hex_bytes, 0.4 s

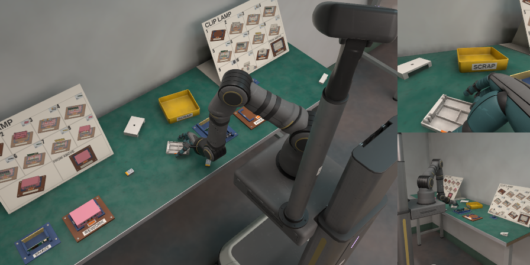R -92 1235 960, -71 71 4, 6 0 100, 51, tips 13 -4 105, 13 83 106, 5 37 62. Base. Camera 1252, -1 77 64, 100 1 0

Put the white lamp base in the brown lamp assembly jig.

7F27FA8268008008005E9800800800800800800800800800800800800
